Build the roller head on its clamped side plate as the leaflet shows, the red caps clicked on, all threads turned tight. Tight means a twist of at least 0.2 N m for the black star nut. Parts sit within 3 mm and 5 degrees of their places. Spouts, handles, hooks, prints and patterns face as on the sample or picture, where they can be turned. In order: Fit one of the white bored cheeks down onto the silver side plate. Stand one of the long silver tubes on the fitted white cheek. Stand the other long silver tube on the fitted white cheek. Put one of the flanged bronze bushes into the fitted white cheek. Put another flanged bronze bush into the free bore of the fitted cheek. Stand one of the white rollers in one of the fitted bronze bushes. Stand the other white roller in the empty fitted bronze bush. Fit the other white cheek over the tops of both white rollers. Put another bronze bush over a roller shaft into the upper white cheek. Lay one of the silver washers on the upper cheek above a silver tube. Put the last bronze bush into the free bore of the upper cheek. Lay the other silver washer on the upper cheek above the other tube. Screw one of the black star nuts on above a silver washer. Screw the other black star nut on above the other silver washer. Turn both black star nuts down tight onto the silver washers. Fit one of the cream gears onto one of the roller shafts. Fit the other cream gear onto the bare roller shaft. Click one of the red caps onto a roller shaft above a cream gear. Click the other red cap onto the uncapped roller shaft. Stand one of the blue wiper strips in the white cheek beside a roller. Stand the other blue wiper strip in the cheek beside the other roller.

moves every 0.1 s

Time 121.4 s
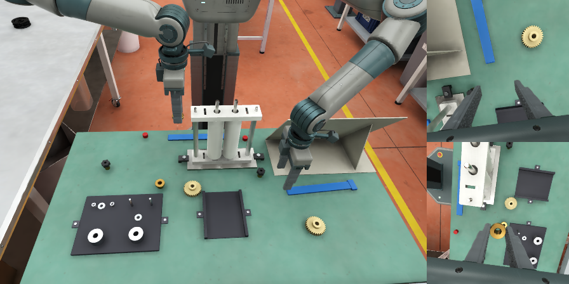C548 R477631400500600500507500400032e393547416 L559678380500600501508501400072e614562425

R561477529
R561480532e557486481
R560484534
R556489536
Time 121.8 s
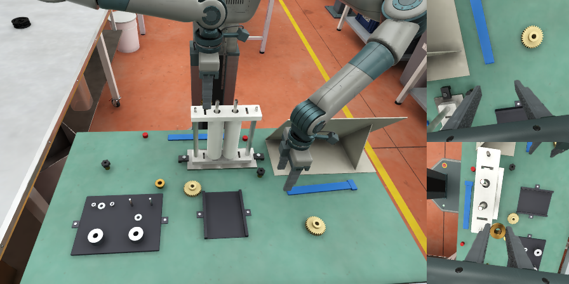C548 R497625409499600500507500400032e412543409 L559679380500600500508500400072e614563425

R551493535
R542498531
R533502527500499499500
R522503520
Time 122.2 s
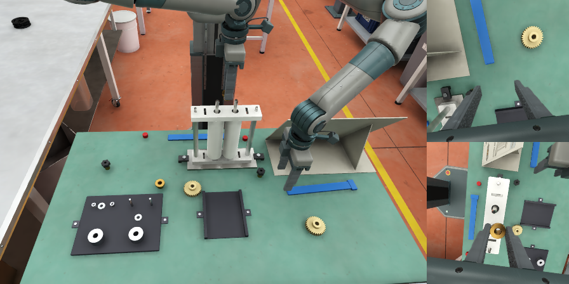C548 R511625419499600500507500400032e428542405 L559679380500600500508500400072e614563425

R514503514
hold
R502501504
hold
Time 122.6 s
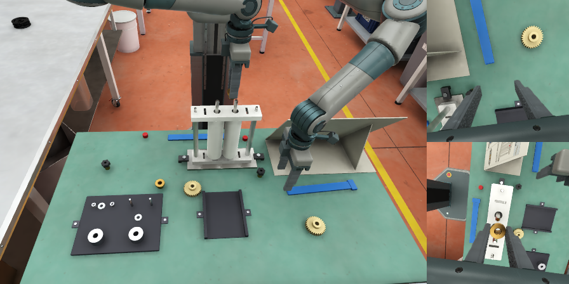C548 R514626421500600500508500400032e433542404 L559679380500600500508500400072e614563425

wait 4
R498499501
R497500501 L498498500
hold
hold
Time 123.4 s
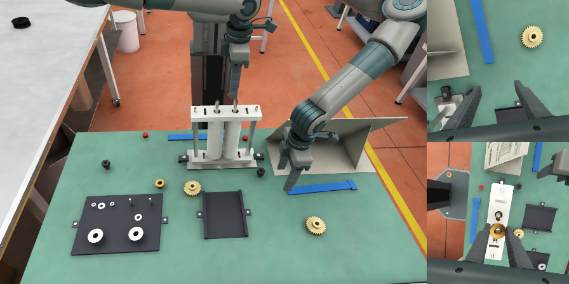C548 R514626421500600500508500400032e432543404 L559679380500600500508500400072e614563425

L499499501
hold
hold
R504499502
R509500503
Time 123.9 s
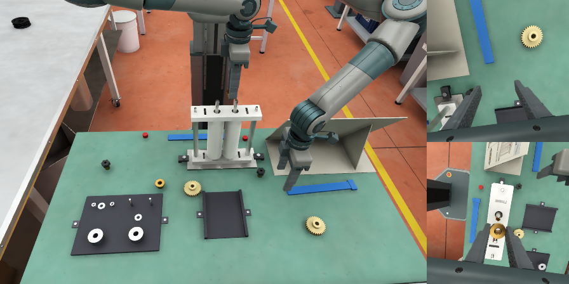C548 R514626421500600500508500400032e432543404 L559679380500600500508500400072e614563425

R512501504
R512502504
R508505504
R504508502
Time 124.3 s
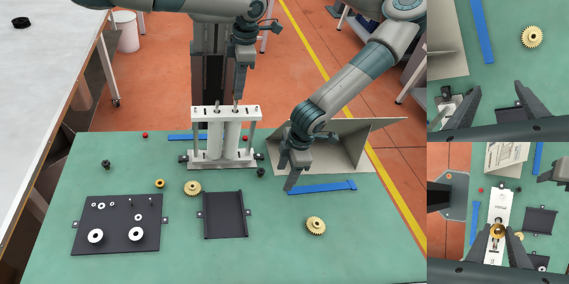C548 R518627422500600500508500400032e437543404 L559679380500600500508500400072e614563425

R501510502
R499510501
hold
R499503501
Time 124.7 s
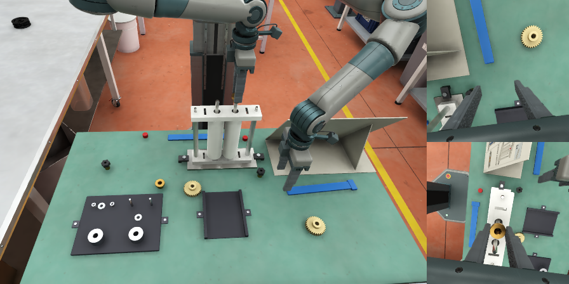C548 R518631422500600500508500400032e437546403 L559679380500600500508500400072e614563425

hold
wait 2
R499504501
R499509501e501506499
R500519501e504510499
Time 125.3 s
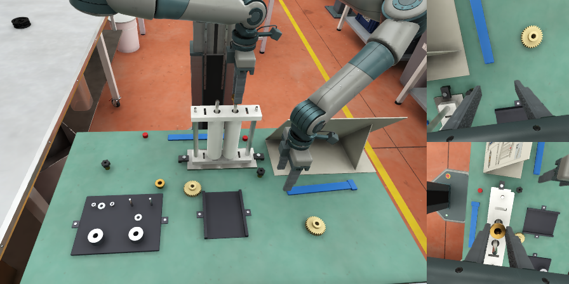C548 R518632422500600500508500400032e437547403 L559679380500600500508500400072e614563425

R500524500e505515499
R500521500
R499513500
hold
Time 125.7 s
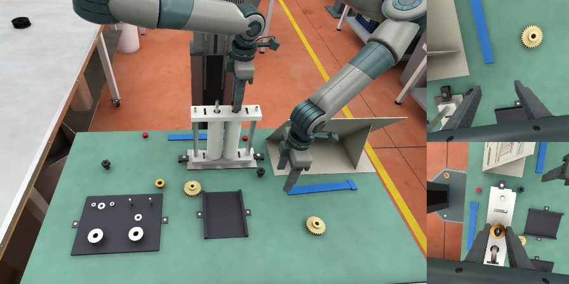C548 R518639422500600500508500400032e438551403 L559679380500600500508500400072e614563424

R499502501
R500505501
R500511501
R500517501
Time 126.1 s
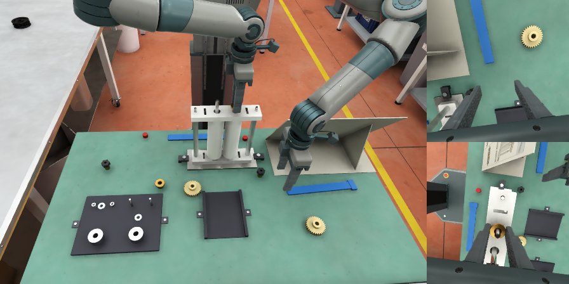C548 R518641422500600500508500400032e439552403 L559679380500600500508500400072e614563424

R499520501
R499520501
R499518501
R499515501
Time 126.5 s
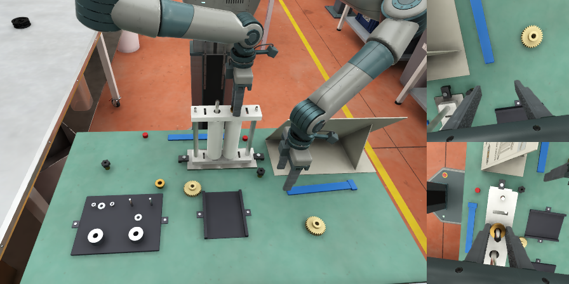C548 R518644421500600500508500400032e439554403 L559679380500600500508500400072e614563424

hold
R499511501
R499507501
R499503501
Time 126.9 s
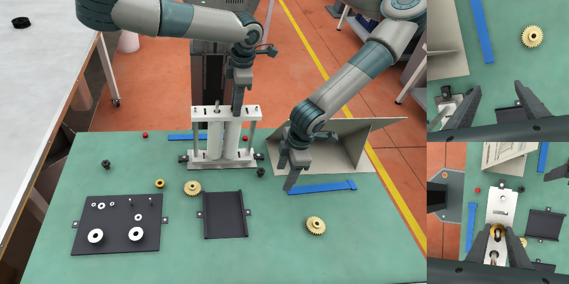C548 R518644422500600500508500400032e439555403 L559679380500600500508500400072e613563424

R499500501
hold
hold
hold
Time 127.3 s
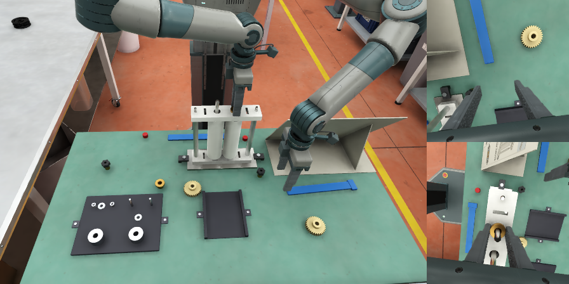C548 R518644421500600500508500400032e439555403 L559679380500600500508500400072e614563424

hold
hold
R500500501500500500514
hold
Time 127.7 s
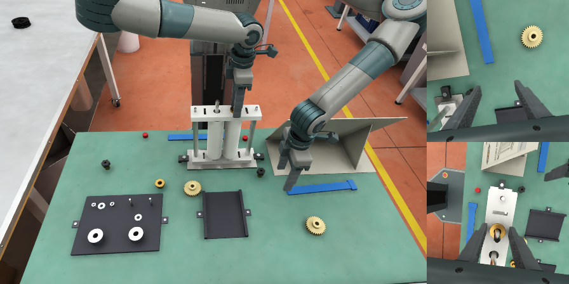C548 R518644422500600500508500400046e439555403 L559679380500600500508500400072e614563425

R499499501
hold
R499496501
R499492501
R499482501
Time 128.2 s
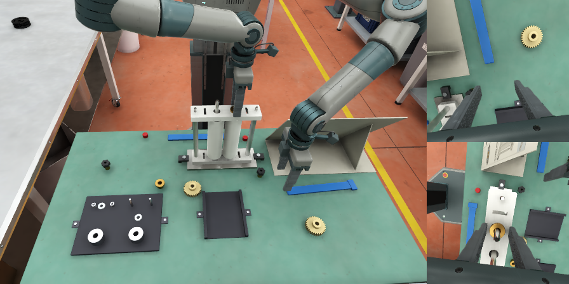C548 R518643421500600500508500400046e439554403 L559679380500600500508500400072e614563424

R499470501
R498460501
R496455500e492469503
R490459496
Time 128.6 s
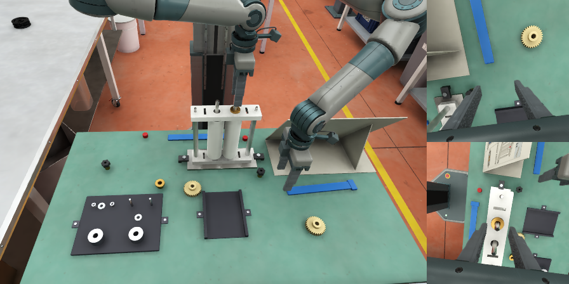C548 R518630421500600500508500400046e437547403 L559679380500600500508500400072e614563424

R481469490
R469484484
R457500477
R449512473
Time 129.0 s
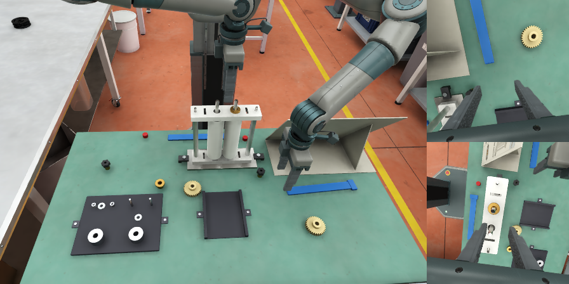C548 R508625416500600500508500400046e427542405 L559679380500600500508500400072e614563424

R444521471
R442525470e443517512
R442526469
R442526469
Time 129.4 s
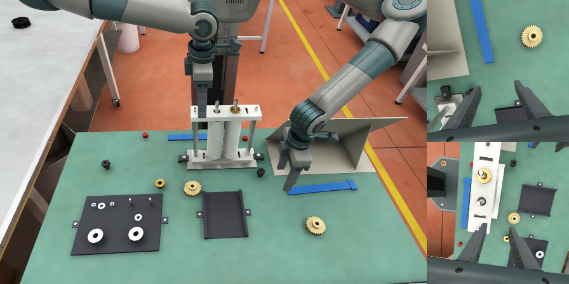C548 R489634406500600501508501400046e408547409 L559679380500600500508500400072e614563424

R443526470
R442526470
R442526469
R442527469e462515520
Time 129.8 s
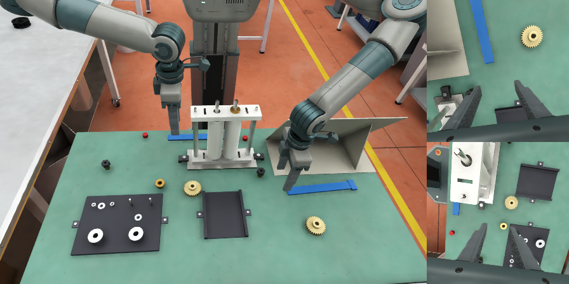C548 R470642396500600501508501400046e392553416 L559679380500600500508500400072e614563424

R443526469e467511519
R443527469
R444526469
R443526469
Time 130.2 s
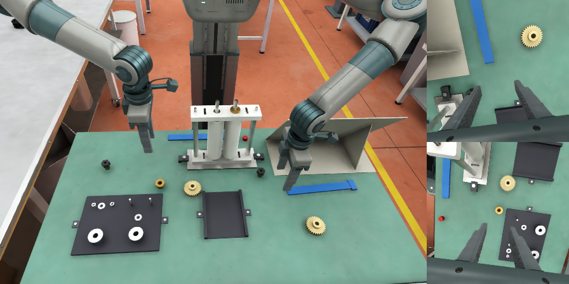C548 R451651386500600501508501400046e380557423 L559679380500600500508500400072e614563424

R443526469
R443526469
R443526470
R444527470e491513508
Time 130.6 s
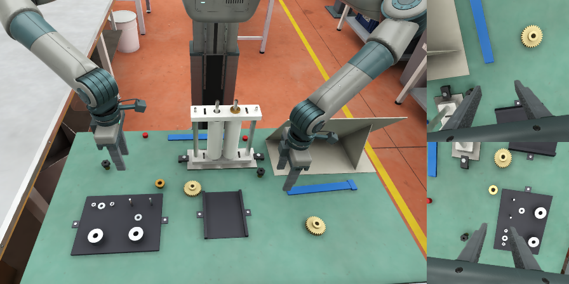C548 R434659377500600501508501400046e373562429 L559679380500600500508500400072e614563424

R445529470
R449534472
R454542476
R464549481
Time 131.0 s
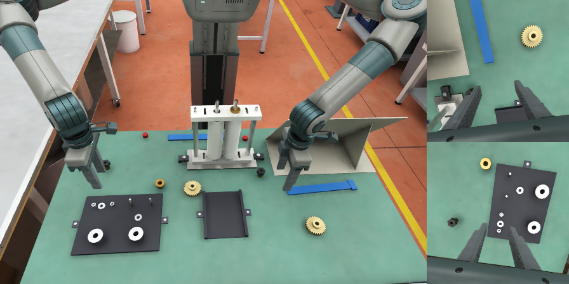C548 R415673367500600501508501400046e371567431 L559679380500600500508500400072e614563424

R475553487
R486550493
R494544497499499501500
R498534499
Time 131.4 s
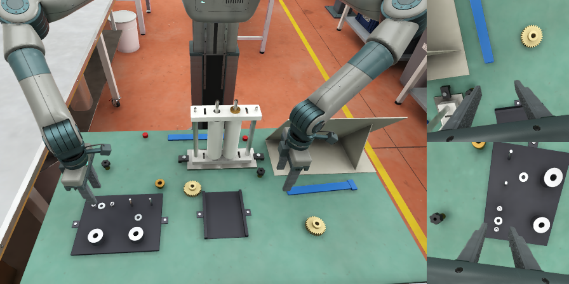C548 R409687365500600501508501400046e375577430 L559679380500600500508500400072e614563424

R500523500
R501513501
R501506502
hold
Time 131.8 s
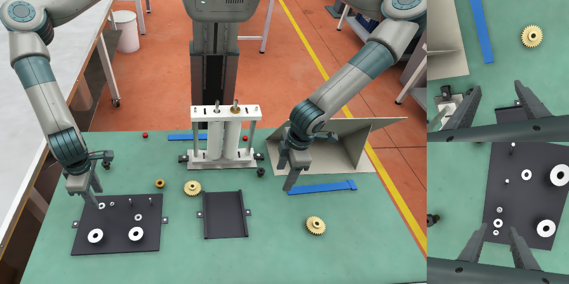C548 R409694364500600500509500400046e377581429 L559679380500600500508500400072e614563424

hold
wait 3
R502498501
hold
hold
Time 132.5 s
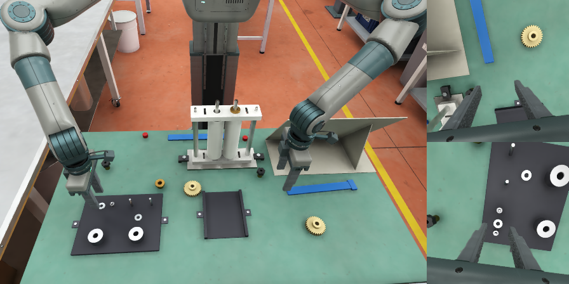C548 R409694365500600500508500400046e377581429 L559679380500600500508500400072e614563424

hold
R501501501
R501506501
R501514501500501499500
R501521501e512514495
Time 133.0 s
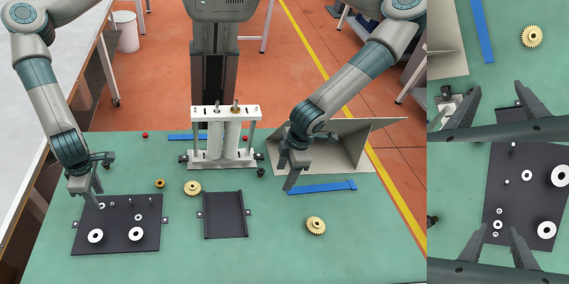C548 R409695364500600500509500400046e378582429 L559679380500600500508500400072e614563424

R501524501e514515494
R501522501500500500500
R501517501
R501511501
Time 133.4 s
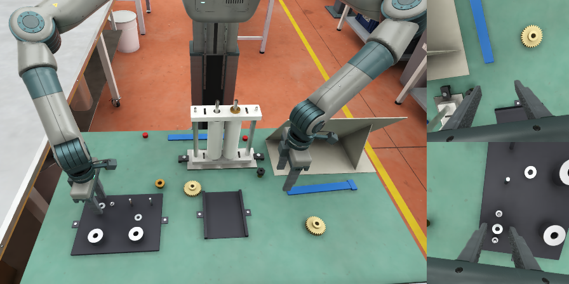C548 R410704364500600501508501400046e381586428 L559679380500600500508500400072e614563424

R501506502
hold
hold
hold
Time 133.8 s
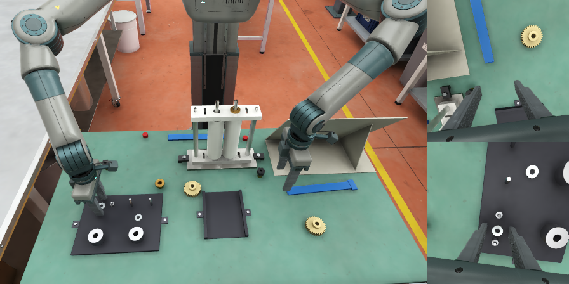C548 R410705364500600500508500400046e382587427 L559679380500600500508500400072e614563424

R500499501500500500460
R500499501500500500460
R500499502500500500460
hold
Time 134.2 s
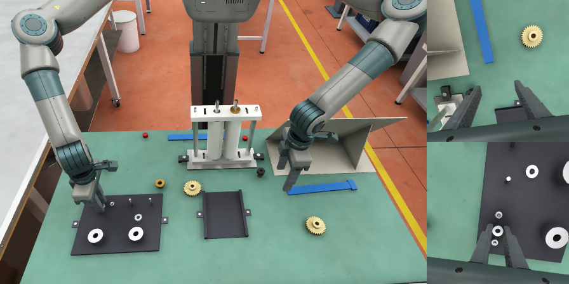C548 R410705364500600500508500400023e382587427 L559679380500600500508500400072e614563424

hold
R501499501
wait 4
R501494501
R501488501
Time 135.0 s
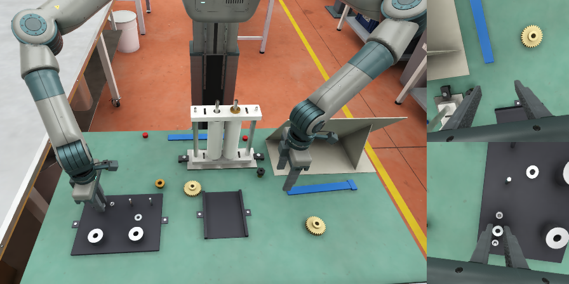C548 R410705365500600500508500400023e382587428 L559679380500600500508500400072e614563424

R500475501
R502463502
R506449503
R513440506
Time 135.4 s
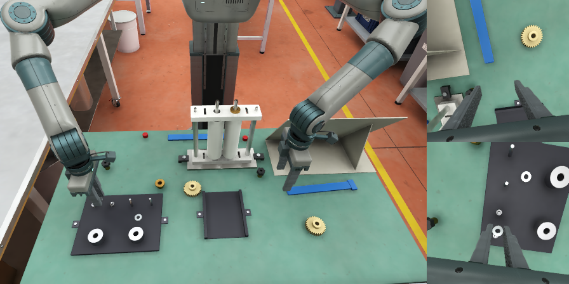C548 R411693365500600500508500400023e378581429 L559679380500600500508500400072e614563424

R523439510
R534444515
R546453519e504474492
R553461522e511480488
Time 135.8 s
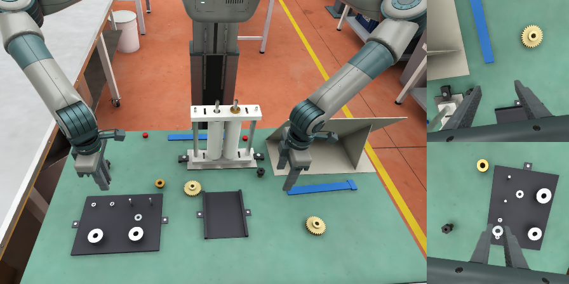C548 R422675369500600500508500400023e374571430 L559679380500600500508500400072e614563424

R558467524e518484484
R561470525
R562471525
R562472526
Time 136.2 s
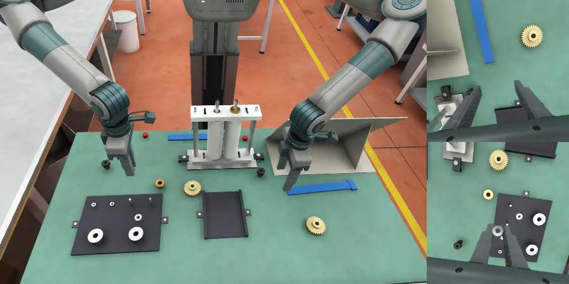C548 R442666376500600500508500400022e379565425 L559679380500600500508500400072e613563424

R562472526
R561474526
R562475526e536488478
R563476526
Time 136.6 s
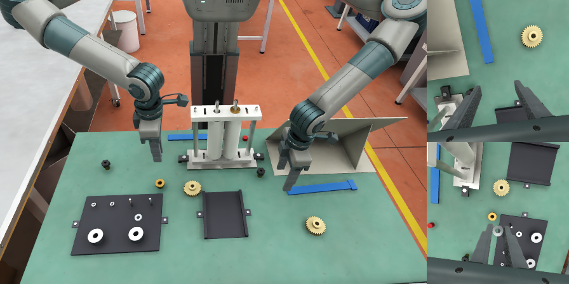C548 R462657383500600500508500400022e388562419 L559679380500600500508500400072e613563424

R563477527
R563477527
R563478527
R563478527
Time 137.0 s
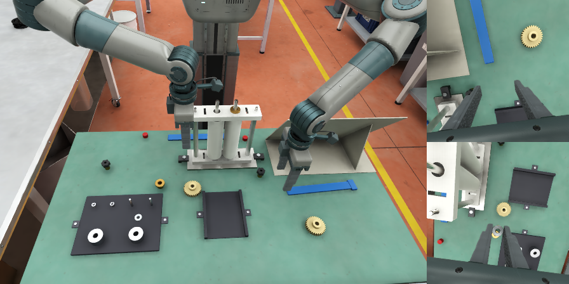C548 R483650391500600500508500400022e402558411 L559679380500600500508500400072e614563424

R563478527e553490483
R562478528
R562479529
R561479531
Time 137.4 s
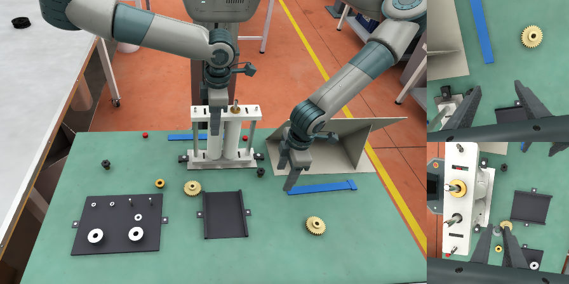C548 R504643399500600500508500400022e419555405 L559679380500600500508500400072e614563424

R559480534
R557482537
R551485540
R544489541e550494500
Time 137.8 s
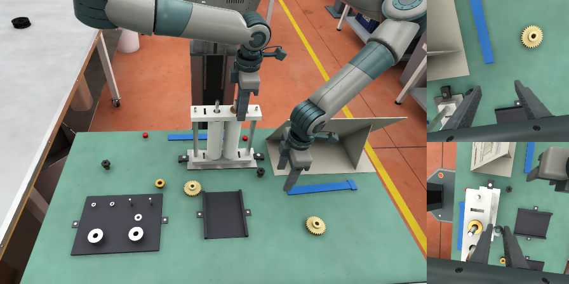C548 R523638410500600500508500400022e438553403 L559679380500600500508500400072e614563424

R534493539
R525497535
R515499527
R508500519
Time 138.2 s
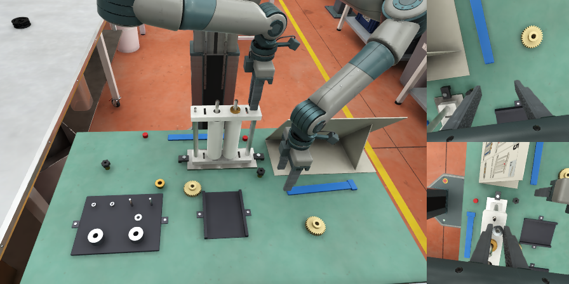C548 R532637421500600500508500400022e450551403 L559679380500600500508500400072e614563424

R503500511
hold
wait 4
R498499501
R497500501
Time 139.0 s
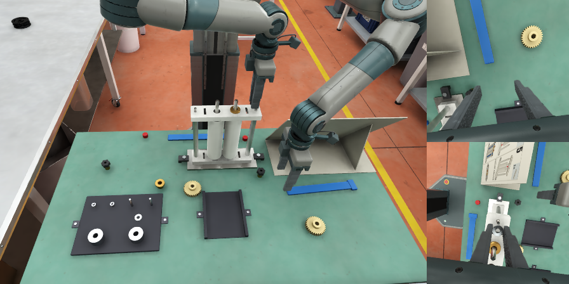C548 R532637422500600500508500400022e452551403 L559679380500600500508500400072e614563424

hold
hold
hold
hold
R503500502
